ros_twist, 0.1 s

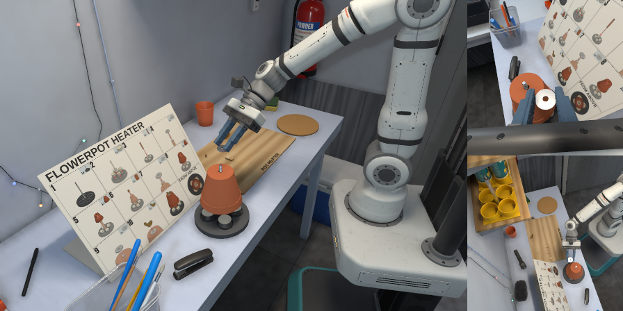R 501 39 1023, 50 57 -65, 75 -66 0, 28. Camera 366 763 1500, 12 -81 -57, -99 -15 0

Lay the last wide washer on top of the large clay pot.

twist: {linear: {x: -0.014, y: 0.148, z: 0.004}, angular: {x: -0.07, y: 0.04, z: 0.10}}
gripper: {position: 0.020}
